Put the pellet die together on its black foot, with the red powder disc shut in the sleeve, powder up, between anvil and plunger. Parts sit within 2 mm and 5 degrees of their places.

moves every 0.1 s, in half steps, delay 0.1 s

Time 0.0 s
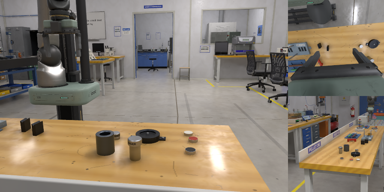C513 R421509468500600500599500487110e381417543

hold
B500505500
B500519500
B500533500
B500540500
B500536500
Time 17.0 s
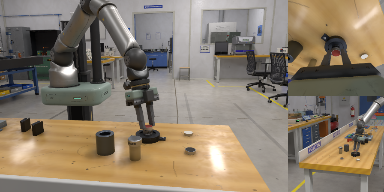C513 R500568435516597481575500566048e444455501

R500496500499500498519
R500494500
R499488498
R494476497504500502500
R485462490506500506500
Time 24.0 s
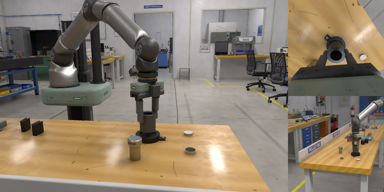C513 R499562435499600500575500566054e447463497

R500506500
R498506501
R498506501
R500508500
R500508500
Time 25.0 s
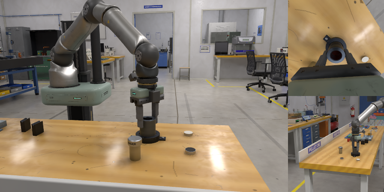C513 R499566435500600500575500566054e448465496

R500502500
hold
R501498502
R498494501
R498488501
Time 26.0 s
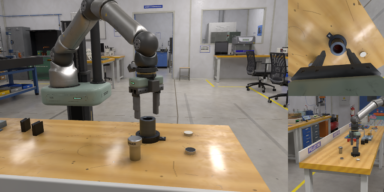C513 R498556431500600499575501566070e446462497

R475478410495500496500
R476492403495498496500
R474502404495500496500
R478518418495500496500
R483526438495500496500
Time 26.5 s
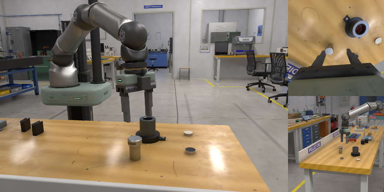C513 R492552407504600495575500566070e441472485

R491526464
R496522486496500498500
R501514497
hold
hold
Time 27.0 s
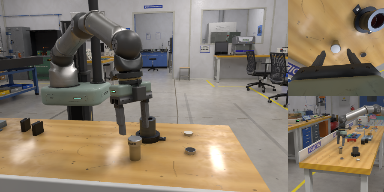C513 R490558400507599492575500566070e439481480

hold
hold
R500512500
R499524498503502501500
R499534498
R499536498
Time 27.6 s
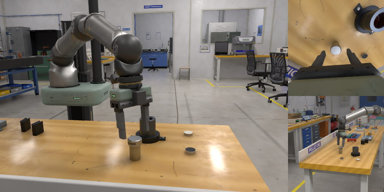C513 R490561400506600493576500566070e440483479

R500528500
R502520499
hold
hold
hold
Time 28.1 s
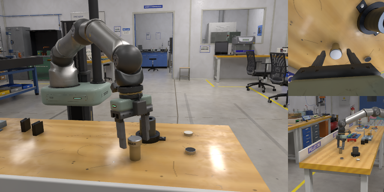C513 R490567400506600493576500565070e440486478

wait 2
R500500500500500500460
R500500500500500500460
R500500500500500500460
R500500500500500500490
R500494500500500500490
R499480503500500500490
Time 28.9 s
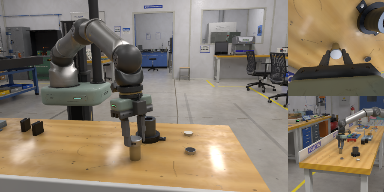C513 R490567400506600493576500565039e440486478

R502458508
R505438516
R509428532
R513428550
R518434566
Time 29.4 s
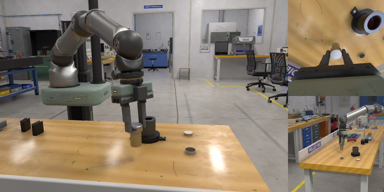C513 R491556403506600493576500565039e440477482

R521446576
R522460582
R523472586e509436559
R521486580500498500500
R519500568
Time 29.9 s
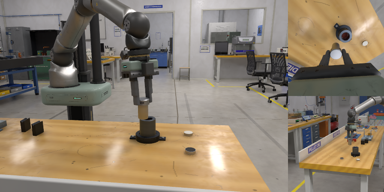C513 R496544422506600493576500566039e441456497

R511514547
R506518522
R501514506
hold
hold
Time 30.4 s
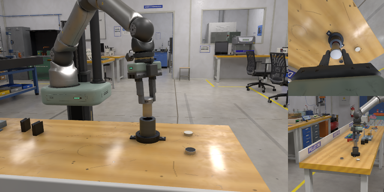C513 R499546435506600493575500566039e442452502

R500498500
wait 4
R500498500
R500500500
R500504500
R500508500
R500508500
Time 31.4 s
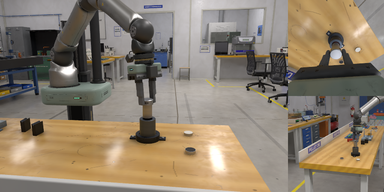C513 R499548435506600493575500566039e442452502

R500508500
R500508500
R500508500
R500508500
R500508500
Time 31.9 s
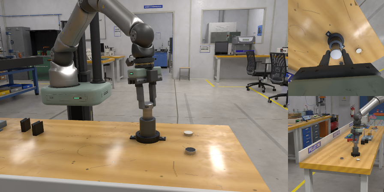C513 R500551435506600493575500566039e443453501

R500508500
R500508500
R500508500
R500508500
R498508501
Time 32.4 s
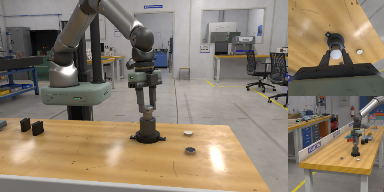C513 R500554435506600493575500566039e443455501

R500506500
R500502500
hold
hold
R500502500500502500540
R500500500500502500540
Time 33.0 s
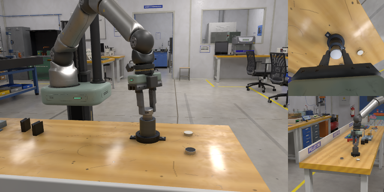C513 R500555435506600493575500566039e444455500

R500500500500500500540
R500496500500500500538
R500494500
R500488500
R498474504
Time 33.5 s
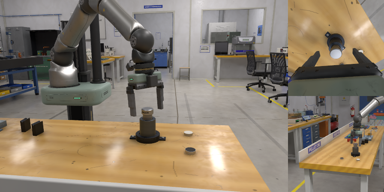C513 R500554435506600493576500565110e444455500

R494458506
R487440514
R480428521
R471426531
R471436533
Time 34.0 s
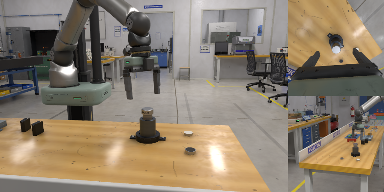C513 R496540439507600493576500565110e439447505

R475452529
R482468520
R492486510
R498496504
R500500500
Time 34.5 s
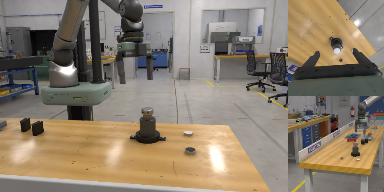C513 R491530444507600493576500565110e432438512

hold
hold
hold
hold
hold
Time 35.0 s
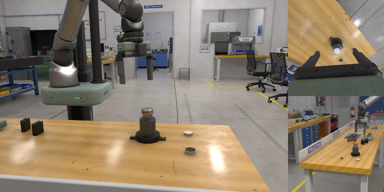C513 R491530444506600493576500565110e432438512

hold
hold
hold
hold
hold
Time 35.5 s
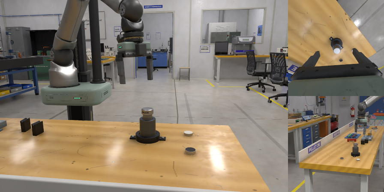C513 R491530444506600493576500565110e432438512

done
